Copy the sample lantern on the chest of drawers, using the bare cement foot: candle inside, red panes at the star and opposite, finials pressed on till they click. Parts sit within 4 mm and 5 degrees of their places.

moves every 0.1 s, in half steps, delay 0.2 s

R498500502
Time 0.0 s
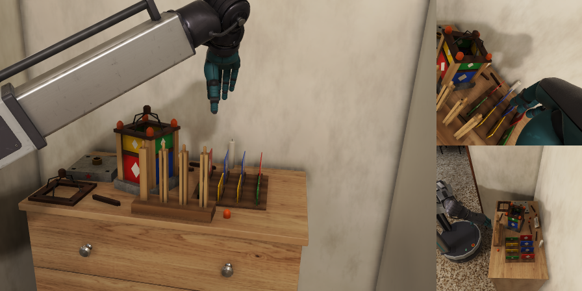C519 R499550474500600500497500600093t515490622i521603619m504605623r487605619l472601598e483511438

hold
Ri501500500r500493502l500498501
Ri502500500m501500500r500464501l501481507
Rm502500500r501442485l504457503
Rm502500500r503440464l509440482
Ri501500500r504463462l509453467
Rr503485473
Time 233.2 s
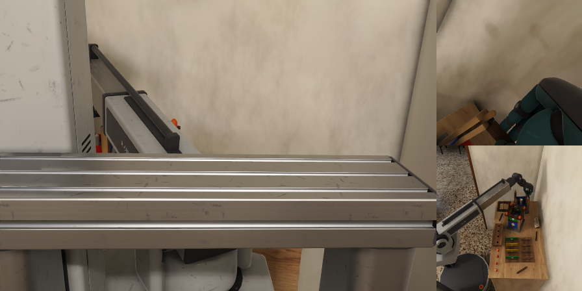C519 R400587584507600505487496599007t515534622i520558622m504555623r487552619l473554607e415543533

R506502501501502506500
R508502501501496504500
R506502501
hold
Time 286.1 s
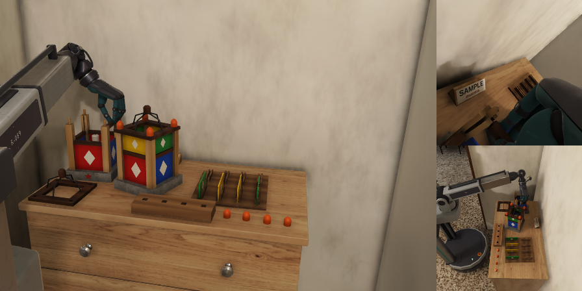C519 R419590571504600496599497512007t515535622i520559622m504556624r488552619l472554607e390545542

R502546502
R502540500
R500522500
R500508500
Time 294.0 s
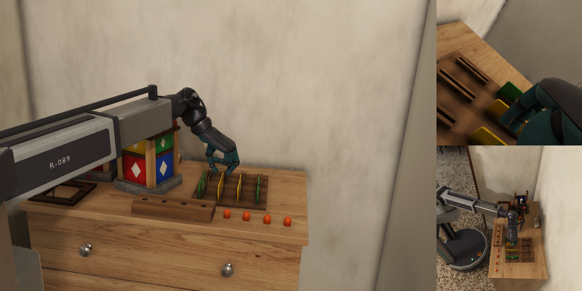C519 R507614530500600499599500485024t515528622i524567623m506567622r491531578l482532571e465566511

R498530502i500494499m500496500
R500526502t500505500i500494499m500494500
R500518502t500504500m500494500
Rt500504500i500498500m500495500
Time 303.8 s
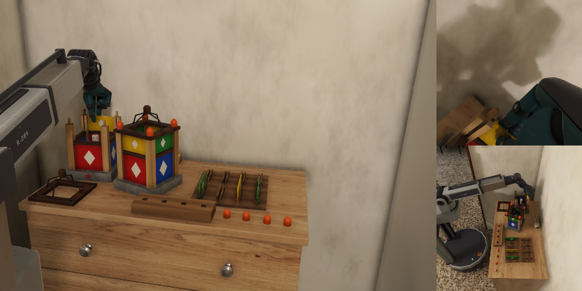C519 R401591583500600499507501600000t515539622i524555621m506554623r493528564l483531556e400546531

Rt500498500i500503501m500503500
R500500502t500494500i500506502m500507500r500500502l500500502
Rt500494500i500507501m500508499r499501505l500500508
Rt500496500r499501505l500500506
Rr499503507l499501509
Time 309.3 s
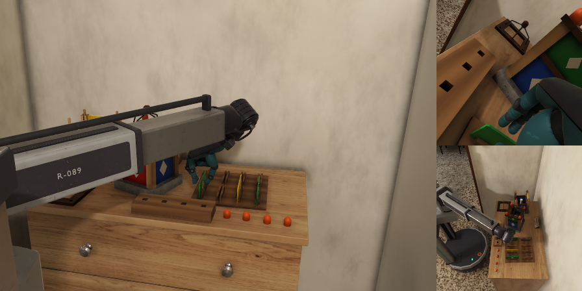C519 R492619522502600507403500524018t515531622i524563623m506564623r492531578l482532570e500569498

Rt500504500i500499500m500496500
Rt500504500m500496500
Rt500504500m500496500
Rt500504500i500497499m500496500
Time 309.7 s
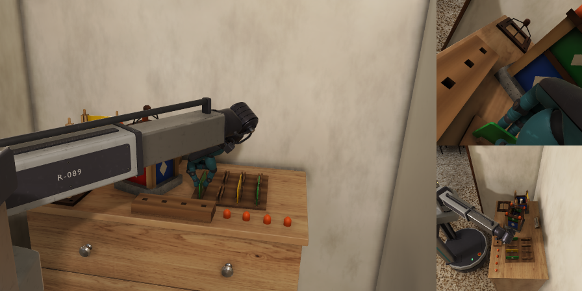C519 R492620522502600507403500524009t515536622i524559622m506559623r492531578l482532570e500571498

Rt500504500i500495499m500496500
Rt500504500i500497499m500495500
Rt500499500i500502501m500501500
Ri500499500
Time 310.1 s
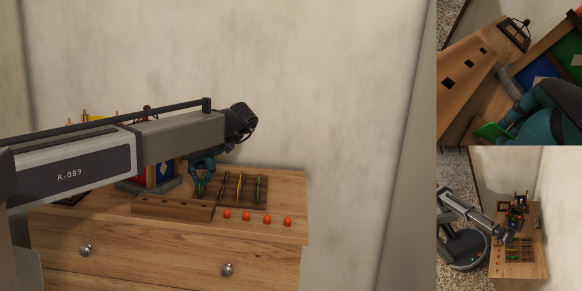C519 R492620522502600507403500524002t515539622i524557622m506556623r492531578l482532570e500571498

Ri500496499m500501499
Rt500505499i500498500m500496499r500500499
Rt501510497i499498499m500493498r500499497l501500498
Rt501514495i499496499m499492497r500499496l501499496
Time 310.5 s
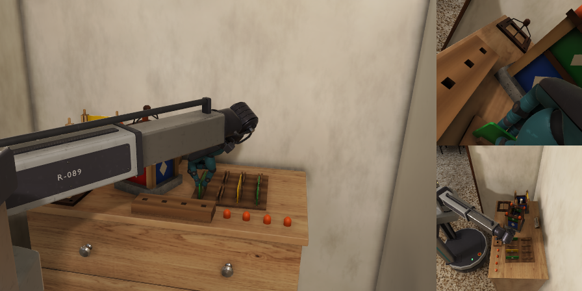C519 R492620522502600507403500524002t515538622i524554621m506556623r492531578l482532570e500571498

Rt501512495r500499496l502499496
Ri499495499r500499496l502499496
Rr500499496l501499496
R500498502r500499496l501499496
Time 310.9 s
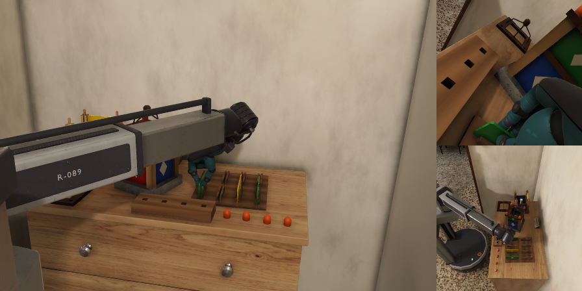C519 R492620522502600507403500524000t515541622i524554621m506555623r492530575l483531566e500571498

R500484502r500499496l501499496
R498466502m500492497r500499496
R500460510504508497500i499497499r500499496l500500498
R501466520508518497500r500499496
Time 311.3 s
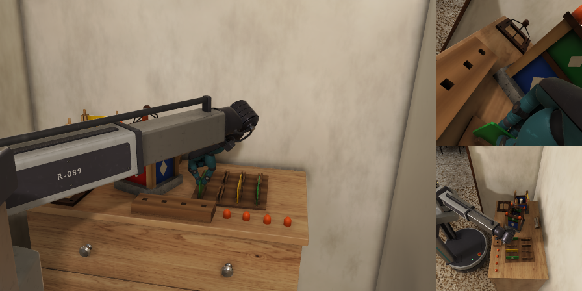C519 R492618522502600507403500524000t515540622i523553621m506555623r492529570l484530561e500570498

R503478530511524496500
R504490536515528495500i499496499m499494497r500500497l500501499
R503496538516530497500
R503496538516532497500
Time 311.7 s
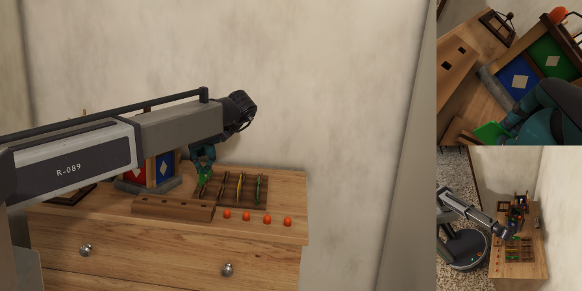C519 R493612527505599513407500537000t515540622i523554621m507554623r492528567l483530559e499564497

R499492541514534500500r500500497l500501499
R495486541513534502500
R493480544509534503500
R491474544507536503500
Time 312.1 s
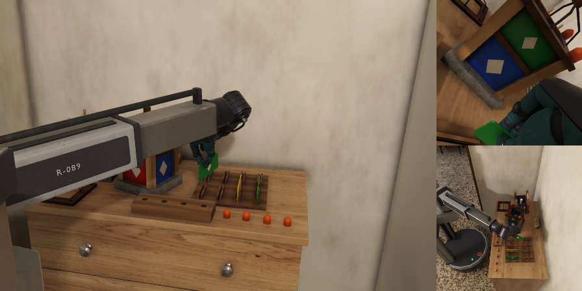C519 R493610535510597521419496558000t515540622i523554621m506554623r492528565l483531557e495564495

R489468544505538505500
R487466545505536507500
R485464545503536508500
R484464545501536508500
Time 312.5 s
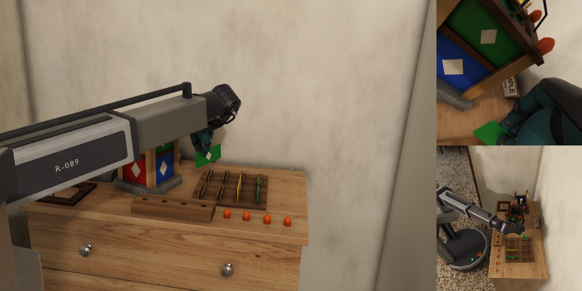C519 R492604544512597521437491577000t515540622i523554621m506554623r492528564l483531556e489561496

R481462542501536508500
R481464540501536506500
R478464538499536506500
R476462537499534506500
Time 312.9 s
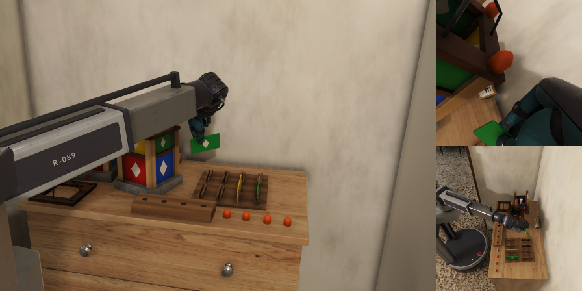C519 R488596553512598519460487591000t515540622i523554621m506554623r492528564l483531556e481555501

R473464533499534506500
R471466533499536506500
R471466531499536506500
R467466530499534504500
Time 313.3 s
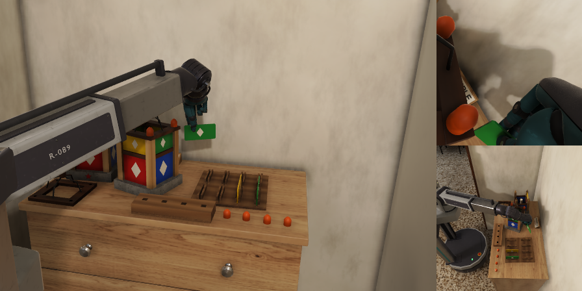C519 R483589560511598514486487598000t515540622i523554621m506554623r492528564l483531556e472548506

R464466528499534504500
R464466527499536504500
R464468527499536504500
R464468525497534505500
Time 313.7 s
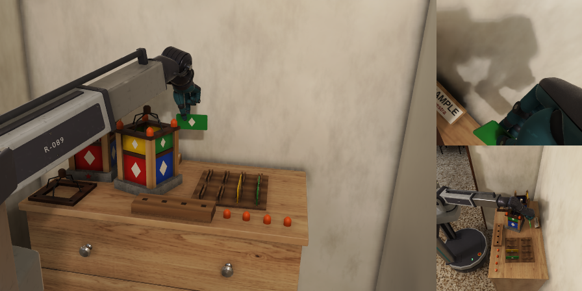C519 R477582565510599511509489599000t515540622i523554621m506554623r492528564l483531556e460542512

R461470523497534505500t500511496i500497499m499493496r500501498
R461470521497536505500
R461472521496536503500
R461476519496534503500
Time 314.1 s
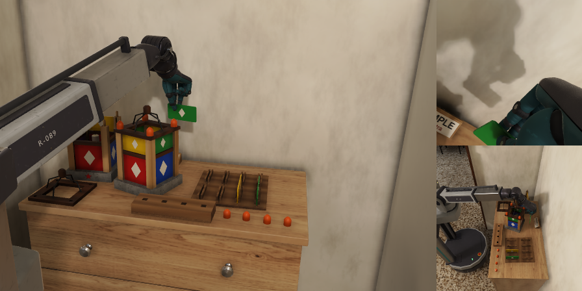C519 R469576570509599506534491594000t515540622i523554621m506554623r492528564l483531556e448535518

R458476517496534503500
R458476515494534503500
R456478514494536503500
R455480512494536503500
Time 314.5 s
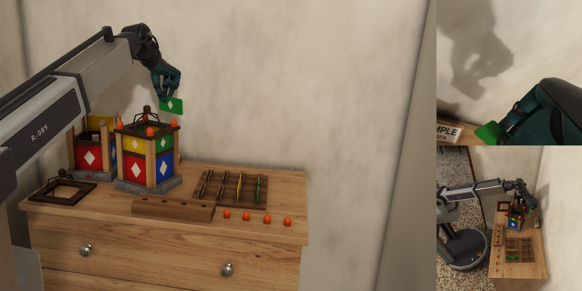C519 R460569574507600501560495580000t515540622i524554621m505553622r492529563l483531556e436529525

R455482510494534501500
R455482510494534501500
R453486508494534501500
R452488506494534501500
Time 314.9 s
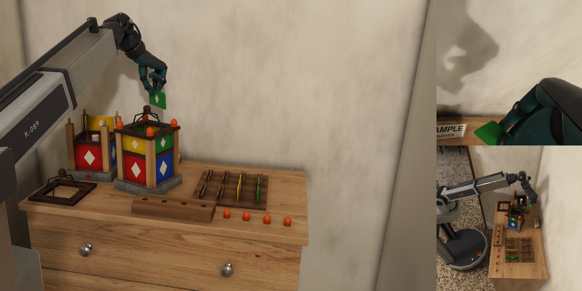C519 R450565575505600496579499561000t515540622i524554621m505553622r492529563l483531556e423524534

R452492502494534501500
R452494502494536501500
R451498500494536501500
R451504498494534499500
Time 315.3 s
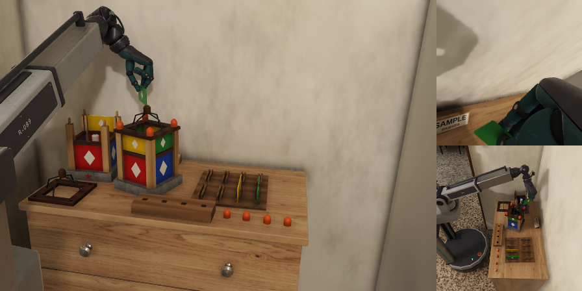C519 R440563576503600491592501539000t515540622i524554621m505553622r492529563l483531556e412521542

R448510495494534499500
R446516491494534501500
R447522489494534501500
R452528490492532499500
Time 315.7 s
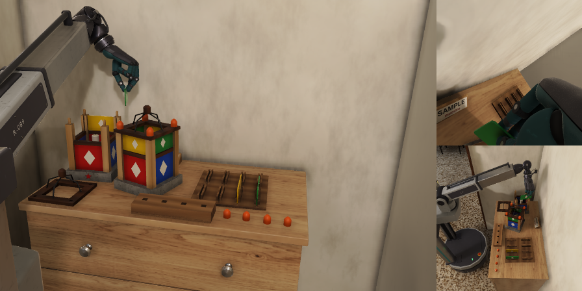C519 R428564575501599487599501513000t515540622i524554621m505553622r492529563l483531556e400521549

R464534492494524499500
R479536496496512501500
R494526499m500494498
R500512502498502502500
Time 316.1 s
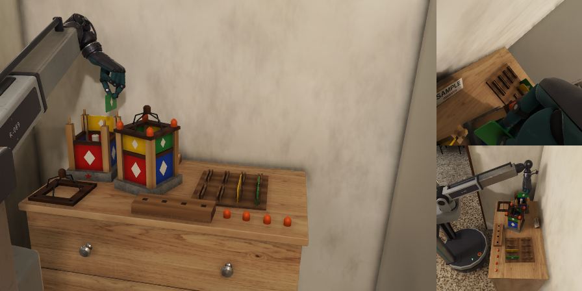C519 R419570572499599484600500493000t515540622i524554621m505553622r492529563l483531556e391526554

hold
hold
hold
hold
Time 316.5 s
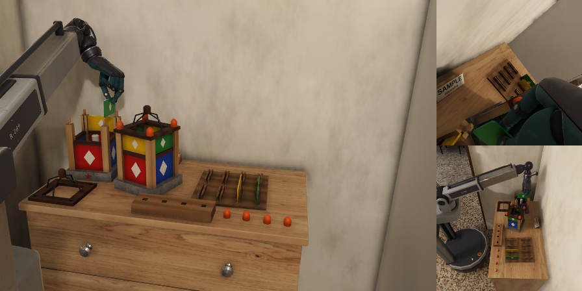C519 R419572572497599483600501491000t515540622i524554621m506554623r492529563l483531556e391529555

R502498500
R504498499
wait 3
R500502500
R500506500
R502510500500502498500
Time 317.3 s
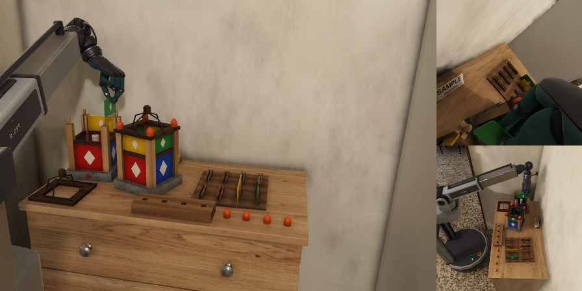C519 R419572572497599483600501491000t515540622i524554621m506554623r492529563l483531556e391529555

R502510500
R500510500498502500500
R500510500
R500510500500502500500
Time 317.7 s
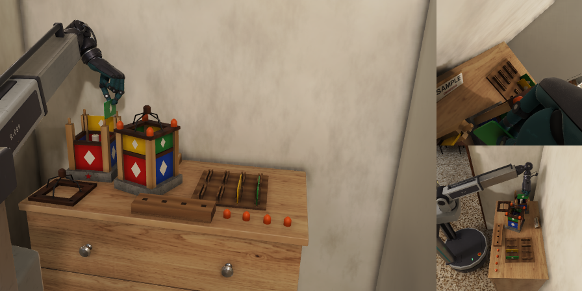C519 R419574572498599483600500491000t515540622i524554621m506554623r492529563l483531556e391531555

R500510500500502500500m500493496
R500510500
R502510502
R504510501
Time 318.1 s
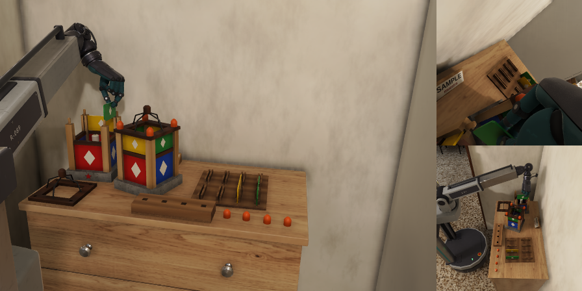C519 R419576572498598483599500489000t515540622i524554621m506553623r492529563l483531556e391532556

R508506501
R509504503
R505502507500498500500
R501502508
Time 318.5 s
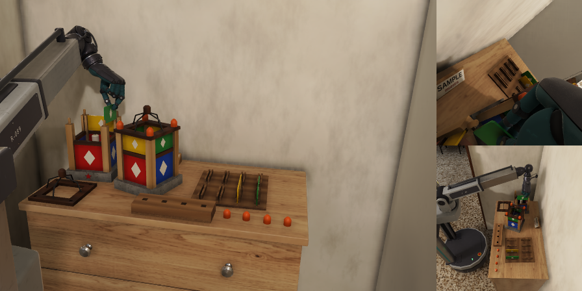C519 R419578572498598482599501489000t515540622i524554621m506553623r492529563l483531556e391534556

R499504504504496499500
R498504498508498499500
R497504494508506499500
R499502496506512499500
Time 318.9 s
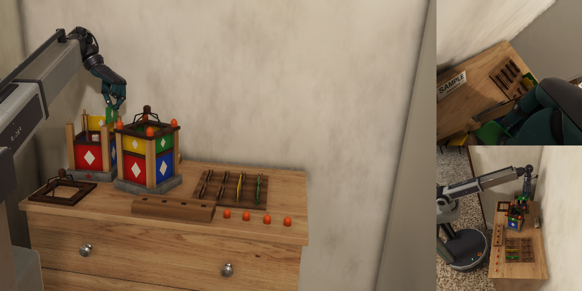C519 R420578573498599483600500491000t515540622i524554621m506553623r492529563l483531556e392535556

R501504496506504499500
R501504494504496499500
hold
hold
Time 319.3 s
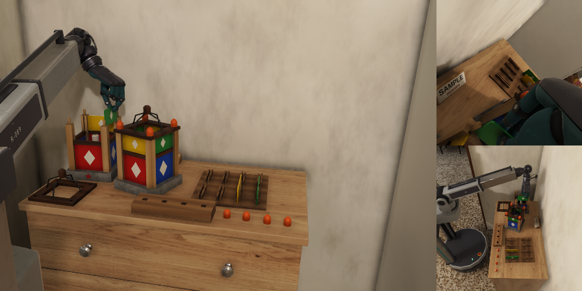C519 R419579572498599489599500487000t515540622i524554621m506553623r492529563l483531556e391535553

hold
R502512500502500502500
R502524500504498501500
R502534500
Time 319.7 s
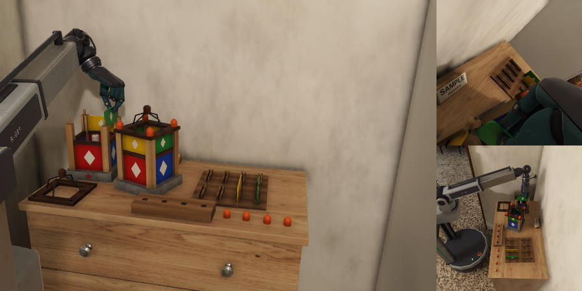C519 R419580572499599489599500489000t515540622i524554621m506553623r492529563l483531556e391536552

R502538500504500499500
R502538502
R500530502502500502500
R500518500
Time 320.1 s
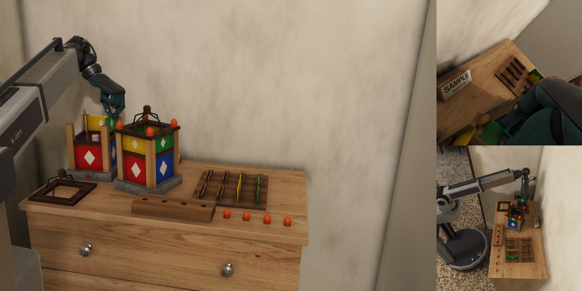C519 R419586571499600492599501489000t515540622i524554621m506553623r492529563l483531556e391541550

hold
hold
hold
R502502502t500506498i499498499m500497498
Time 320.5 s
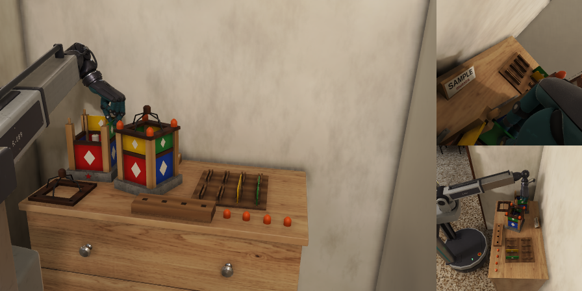C519 R419590571498600493599501489000t515540622i524554621m506553623r492529563l483531556e391545550

Rt500501500i500501500m500499500r500500499
Rt500499500m500501500r500500499
Rr499500500
Rt500499499i500501500m500501499r499500500
R500502502t500499500i500502501m500502500r500500501l500500501
Rt500495500i500505501m500505500r500500501l500500502
Rt500493500i500507501m500507500r500500503l500499505
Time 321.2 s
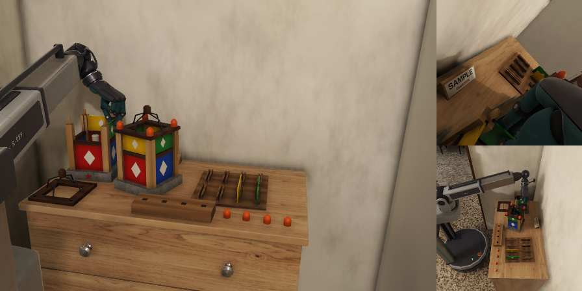C519 R419591571498600493599501489002t515538622i524555621m507555623r492529563l483531556e391545550

R502500500t500495500m500506500r499501509l500499507
Rl500500506
Rl501500506
Rt501501500r500501503l500502507
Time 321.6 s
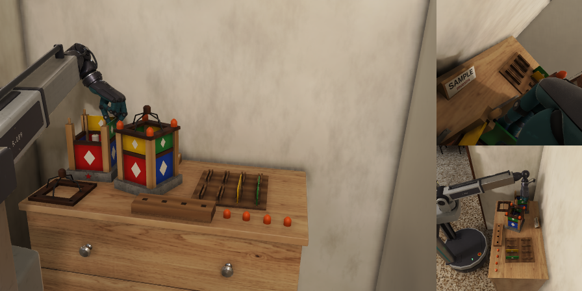C519 R419591572498600493599501489015t514532622i524562623m507562623r492529568l482530561e391545550

R500486500t501497500i500503500m500503500r500501503
R500470500t500496500i500504500m500504500r500501503
R500456502t500496500i500504500r500501502
R502448502l500500502
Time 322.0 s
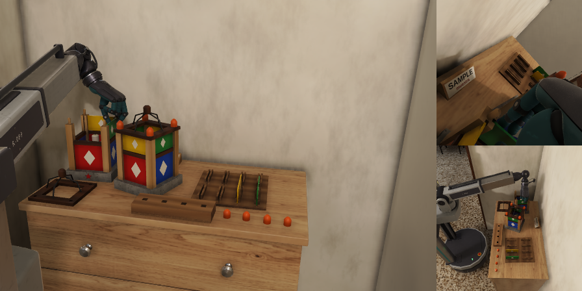C519 R419590571498600493599501489017t515532622i524563623m507564623r492530576l482532568e391544550

R515448504
R533454504
R563468509
R589486511
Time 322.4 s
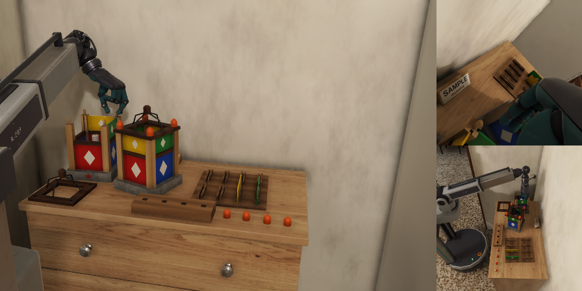C519 R420580572498600493599501489024t515528622i524567623m507567623r492531578l482532570e392536550

R605502506502500498500
R609510497
R607516487
R604520480502502500500
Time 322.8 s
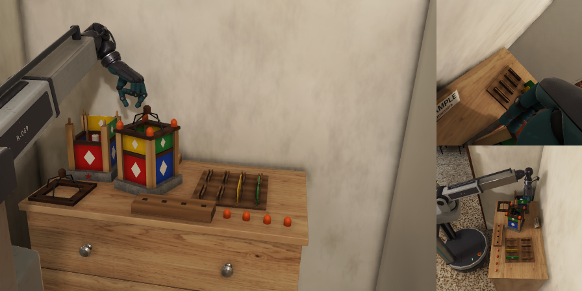C519 R437576573498600493599501489024t515528622i524567623m507567623r492531578l482532570e407532552

R602524470
R601526464
R596530459502502498500
R594534455
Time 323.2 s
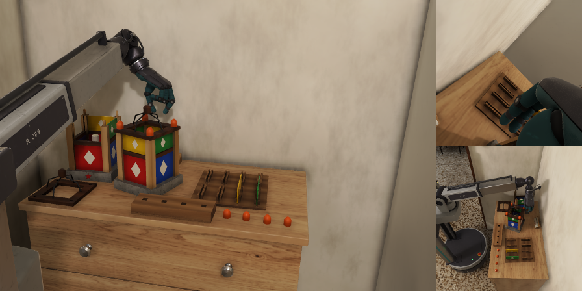C519 R459580569498600494599501488024t515528622i524567623m507567623r492531578l482532570e426535548

R589536452502502498500
R588538448
R584538447502502500500
R584540445502502500500
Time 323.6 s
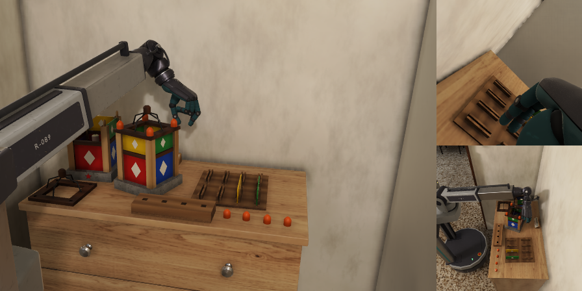C519 R480587560498600495599501487024t515528622i524567623m507567623r492531578l482532570e443542539

R581542441504502497500
R579542440
R576544436
R574544436502502498500
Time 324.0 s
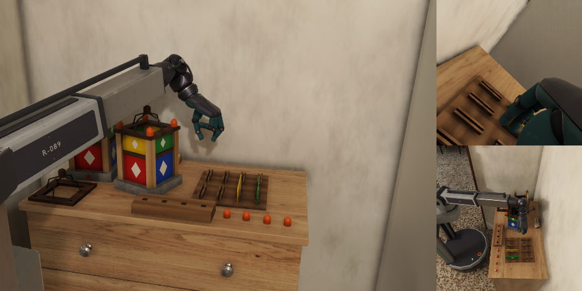C519 R498595548499600497599501486024t515528622i524567623m507567623r492531578l482532570e458549528

R571544439
R565548442
R547546457
R526542477
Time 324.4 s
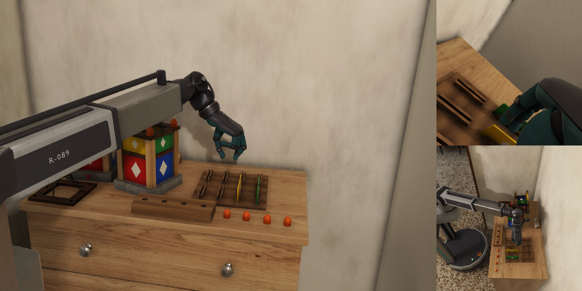C519 R514605534499600498599500485024t515528622i524567623m507567623r492531578l482532570e472558515

R509528492
hold
R498502500502500500500
hold
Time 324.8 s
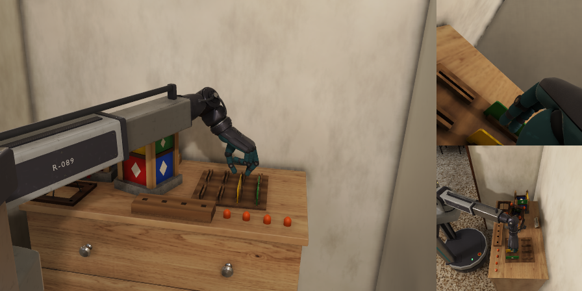C519 R521613528500600498599500485024t515528622i524567623m507567623r492531578l482532570e477565510

Rt500502500i500499500m500499500
R499508504t500505500i500496500m500496500
R499522504t500506500i500495500m500495500
R498530502t500505500i500494499m500495500
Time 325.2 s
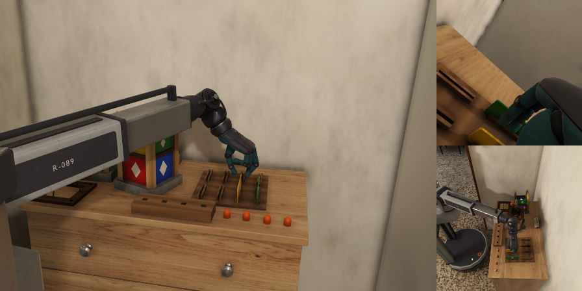C519 R521614528500600499599500485024t515528622i524567623m507567623r492531578l482532570e477565509

R498528502t500505500i500495499m500495500
R498520502t500504500m500495500
Rt500504500m500495500
Rt500504500m500495500
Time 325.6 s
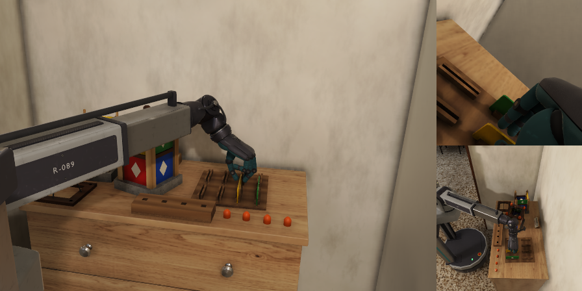C519 R521619528500600499599500485011t515535622i524560622m507561623r492531578l482532570e477570510

Rt500505500m500495500
R500500500t500505500m500495500
Rt500500499i500502501m499500500
Rt500505497m499497498r500500499l501500500
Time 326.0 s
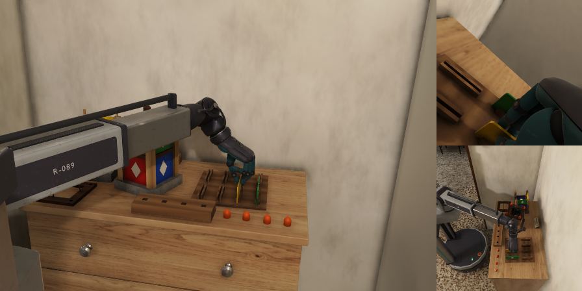C519 R521620528500600499599500485003t515539622i524559622m507555623r492531578l482532570e477571510

Rt501509496i499499500m499494497r500499496l501500497
Rt501513495i499496499m499493496l502499496
Rr500499496
Rt501511496m500492496r500499496l502500496
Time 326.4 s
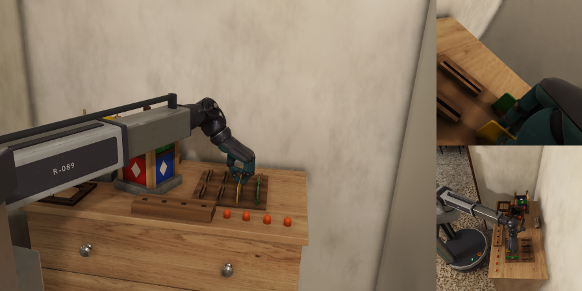C519 R521620528500600499599500485002t515540622i523561622m506555623r492531577l482532570e477571510

Rt501510496m500490496r500499496l501499496
Ri500499500r500499496l501499496
Rr500499496l501499496
Rr500499496
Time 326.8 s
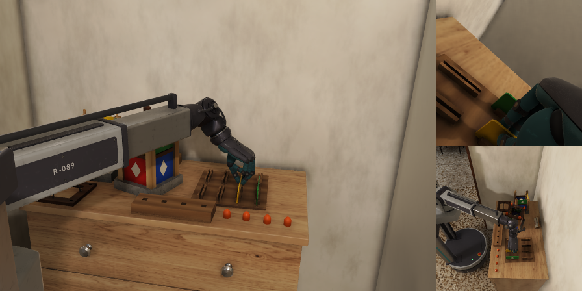C519 R521620528500600499599500485000t515542621i523557622m507555623r492530573l483531564e477571509

R496500503r500499496l501500498
Rr500499496l500501498
hold
Rr500500497l500501499
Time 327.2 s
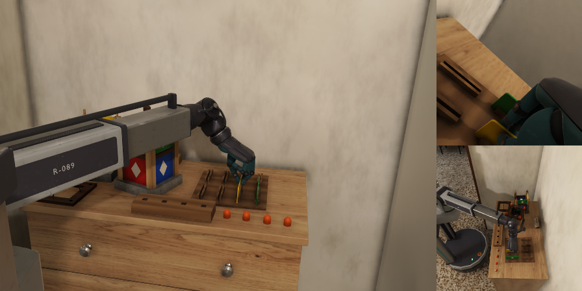C519 R521620528500600499599500485000t515542621i523557622m507555624r492529568l484530560e477571510

hold
Ri499498499m499494497r500500498l500500499
hold
Rt501509496i499495498
Ri499495498
